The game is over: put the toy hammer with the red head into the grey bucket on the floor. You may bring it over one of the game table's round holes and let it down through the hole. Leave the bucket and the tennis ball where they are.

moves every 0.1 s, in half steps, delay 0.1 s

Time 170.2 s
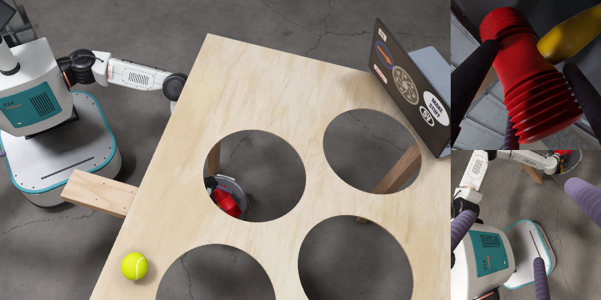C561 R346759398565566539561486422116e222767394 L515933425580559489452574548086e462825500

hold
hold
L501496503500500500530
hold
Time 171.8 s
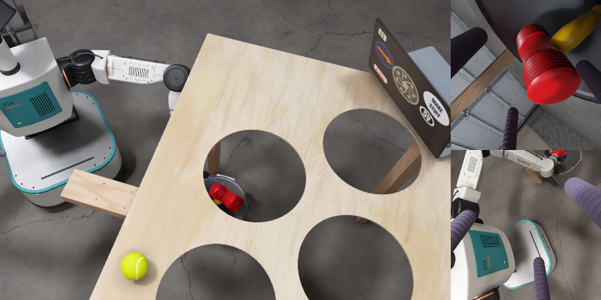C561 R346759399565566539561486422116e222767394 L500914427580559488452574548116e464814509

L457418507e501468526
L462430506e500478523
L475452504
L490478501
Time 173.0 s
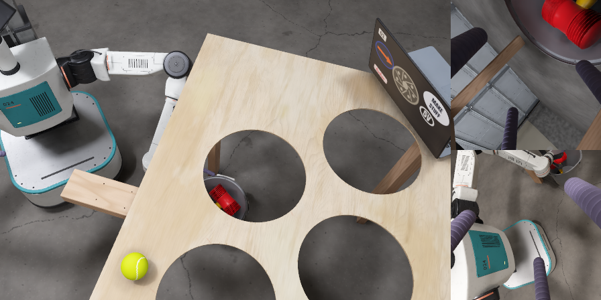C561 R346759399565566539561486422116e222767394 L492899428580559489452574548116e464808514

hold
hold
hold
hold
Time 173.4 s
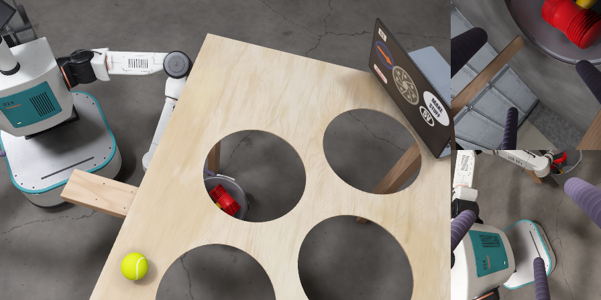C561 R346759399565566539561486422116e222767394 L492899428580559489452574548116e464808514

done
